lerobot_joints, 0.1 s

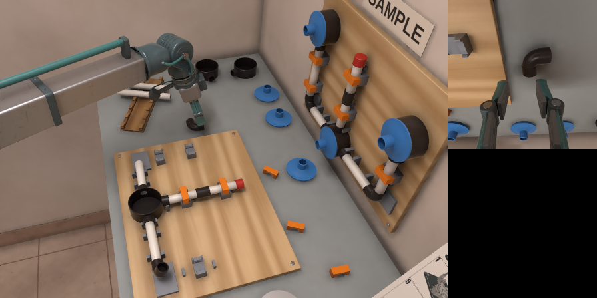R joints -26 87 193 193 -6 -75 28, 861 376 920, 23 0 -97, 1 100 1, 37. Torso joints 696. Base. Camera 682 -455 1662, 20 66 -72, 96 -28 1
{"j1.pos": -26.3, "j2.pos": 87.0, "j3.pos": 192.7, "j4.pos": 193.5, "j5.pos": -5.9, "j6.pos": -74.7, "j7.pos": 28.1, "grip.pos": 39, "t1.pos": 696.4, "forward.pos": 0.0, "left.pos": 0.0, "turn_left.pos": 0.0}

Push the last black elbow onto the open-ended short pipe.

{"j1.pos": -26.7, "j2.pos": 86.0, "j3.pos": 199.9, "j4.pos": 200.6, "j5.pos": -5.4, "j6.pos": -74.2, "j7.pos": 25.4, "grip.pos": 39, "t1.pos": 696.4, "forward.pos": 0.0, "left.pos": 0.1, "turn_left.pos": 0.0}
